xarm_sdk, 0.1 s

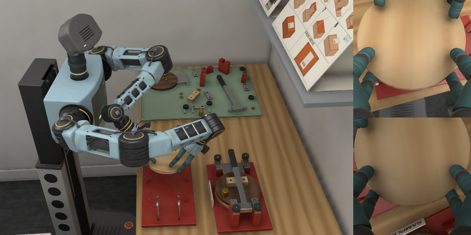R 442 -135 163, -50 15 -86, 28 96 1, 96, tips 19 -56 131, 19 56 131, -19 56 131, -19 -56 131. L 334 -115 164, 66 -6 -75, -10 -99 0, 96, tips 19 56 131, 19 -56 131, -19 -59 131, -19 57 131. Base. Camera 531 -1288 1282, -7 78 -63, 100 9 0
right.set_servo_cartesian([442.4, -135.0, 163.4, 179.6, -31.2, 164.1])
right.set_gripper_position(729)
right.move_thumb(18.6, -56.2, 130.9)
right.move_index(18.6, 55.8, 131.3)
right.move_middle(-18.6, 55.7, 131.2)
right.move_ring(-18.6, -55.7, 131.3)
left.set_servo_cartesian([333.7, -115.0, 164.1, -179.7, -41.2, -6.0])
left.set_gripper_position(731)
left.move_thumb(18.6, 56.4, 130.9)
left.move_index(18.6, -55.8, 131.3)
left.move_middle(-18.6, -58.8, 130.6)
left.move_ring(-18.6, 56.6, 131.0)
base.move(0.0, 0.0, 0.0)

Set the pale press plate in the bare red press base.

right.set_servo_cartesian([436.8, -133.4, 162.8, 179.8, -32.0, 164.1])
right.set_gripper_position(732)
right.move_thumb(18.6, -56.4, 130.9)
right.move_index(18.6, 56.5, 131.3)
right.move_middle(-18.6, 25.6, 132.2)
right.move_ring(-18.6, -28.2, 132.3)
left.set_servo_cartesian([338.9, -115.3, 164.8, -179.8, -42.0, -5.7])
left.set_gripper_position(735)
left.move_index(18.6, -56.6, 131.2)
left.move_middle(-18.6, -12.8, 129.5)
left.move_ring(-18.6, 12.8, 129.8)
base.move(1.9, -8.4, -0.2)
